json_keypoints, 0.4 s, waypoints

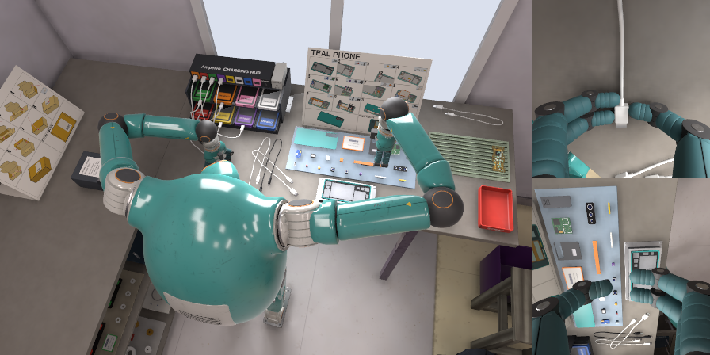R 359 -428 193, -1 1 -100, -100 -1 1, 18, tips 0 -18 129, 12 17 130, -12 17 131. L 333 132 -1, -3 -3 -100, 83 -56 -1, 11, tips 0 16 129, 12 -9 130, -12 -15 131. Base. Camera -354 -322 1348, 44 18 -88, 21 -97 -9
{"right": {"points": [360.3, -428.2, 313.4, 378.5, -427.5, 193.2, 340.3, -427.7, 193.5], "thumb": [0.0, -18.3, 129.4], "index": [11.5, 17.0, 130.2], "middle": [-11.5, 16.9, 130.6]}, "left": {"points": [336.9, 136.4, 118.8, 346.2, 123.6, -1.2, 320.1, 141.2, -1.0], "thumb": [0.0, 16.4, 128.9], "index": [11.5, -9.4, 129.9], "middle": [-11.5, -14.7, 130.6]}, "base": [0.0, 0.0, 0.000]}

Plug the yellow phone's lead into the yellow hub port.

{"right": {"points": [360.5, -428.3, 313.4, 378.9, -427.5, 193.3, 340.5, -427.8, 193.5], "thumb": [0.0, -18.7, 129.4], "index": [11.5, 16.9, 130.3], "middle": [-11.5, 16.8, 130.6]}, "left": {"points": [337.4, 135.8, 122.8, 341.9, 126.2, 2.8, 325.4, 137.3, 3.0], "thumb": [0.0, 6.7, 123.9], "index": [11.5, -3.0, 126.9], "middle": [-11.5, -6.8, 126.6]}, "base": [0.1, 0.0, 0.000]}
